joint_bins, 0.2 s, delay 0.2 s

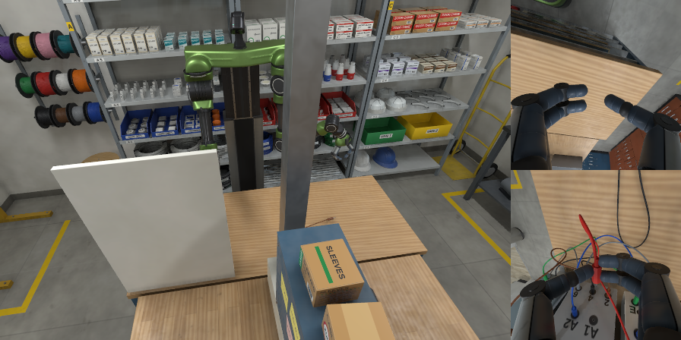R joints -1 23 105 -57 -103 -122, 589 -341 197, 12 -26 -96, -11 96 -27, 5, tips 0 -11 128, 12 11 130, -12 12 130. L joints 50 -4 137 -22 -96 -135, 304 521 152, 22 4 -97, -17 98 0, 22, tips 0 20 130, 12 -19 131, -12 -19 130. Torso joints 679. Base. Camera 1507 -108 1113, -78 8 -63, 13 99 -3

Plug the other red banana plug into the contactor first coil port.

128 132 122 129 130 130 0 128 128 128 128 128 128 128 128 128 128 128 128 128 128 128 44 128 128 128 128 128 128 128 128 128 128 128 128 128
